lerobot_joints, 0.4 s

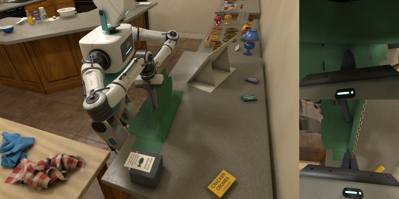R joints 83 65 -70 138 91 -100 -11, 331 -241 173, 14 -2 -99, 99 -10 14, 2. L joints 80 17 -115 124 29 -56 131, 338 -90 18, 33 -52 -79, -7 -85 53, 0. Torso joints 351. Base. Camera 514 -996 781, -21 78 -59, 97 22 -7
{"right_j1.pos": 83.2, "right_j2.pos": 64.8, "right_j3.pos": -69.6, "right_j4.pos": 138.4, "right_j5.pos": 91.1, "right_j6.pos": -100.3, "right_j7.pos": -11.5, "right_grip.pos": 1, "left_j1.pos": 80.3, "left_j2.pos": 16.7, "left_j3.pos": -114.7, "left_j4.pos": 123.7, "left_j5.pos": 28.6, "left_j6.pos": -55.8, "left_j7.pos": 130.9, "left_grip.pos": 0, "t1.pos": 351.0, "forward.pos": 0.0, "left.pos": 0.0, "turn_left.pos": 0.0}

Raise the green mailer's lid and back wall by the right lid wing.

{"right_j1.pos": 84.6, "right_j2.pos": 59.3, "right_j3.pos": -69.3, "right_j4.pos": 123.0, "right_j5.pos": 94.8, "right_j6.pos": -104.5, "right_j7.pos": -20.0, "right_grip.pos": 0, "left_j1.pos": 79.8, "left_j2.pos": 16.0, "left_j3.pos": -115.5, "left_j4.pos": 122.3, "left_j5.pos": 29.4, "left_j6.pos": -56.0, "left_j7.pos": 130.6, "left_grip.pos": 0, "t1.pos": 349.6, "forward.pos": 0.1, "left.pos": 0.0, "turn_left.pos": 0.0}
